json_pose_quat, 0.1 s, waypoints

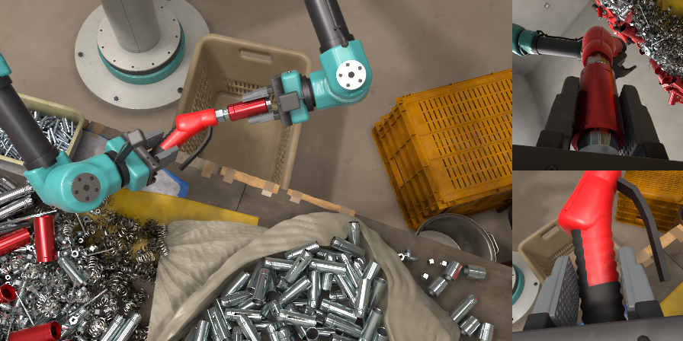R 776 -93 897, -22 87 -45, 96 27 6, 36. L 783 92 920, -25 -95 -20, 83 -10 -55, 33. Camera 1161 -100 1828, -27 15 -95, 43 90 2
{"right": {"position": [0.776, -0.093, 0.897], "rotation": [0.404, -0.499, -0.688, -0.338], "gripper": 0.036}, "left": {"position": [0.783, 0.092, 0.920], "rotation": [0.223, 0.447, 0.633, -0.591], "gripper": 0.033}}

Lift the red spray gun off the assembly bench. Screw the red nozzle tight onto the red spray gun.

{"right": {"position": [0.777, -0.093, 0.897], "rotation": [0.404, -0.501, -0.684, -0.343], "gripper": 0.026}, "left": {"rotation": [0.231, 0.448, 0.629, -0.592], "gripper": 0.000}}
